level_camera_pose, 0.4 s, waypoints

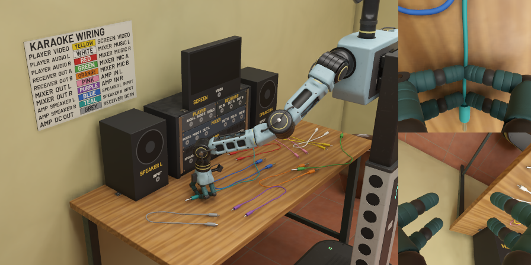R 784 826 2368, -30 95 6, -19 0 -98, 58, tips 19 -37 119, 19 37 119, -19 37 119, -19 -36 120. L 7 1026 1622, 0 100 0, 53 0 -85, 0, tips 19 5 106, 19 -7 106, -19 -8 106, -19 8 106. Base. Camera 1015, 0 41 91, 100 1 0
R696706842470595506481500402058t500500500i500500500m500500500r500500500 L502757655500600500553500415000t500500500i500500500m500500500r500500500 B500500500

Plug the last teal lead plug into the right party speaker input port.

R695706842470595506481500402057 L503749657501600500551500414000t500494496i500510493m500510493r500490493
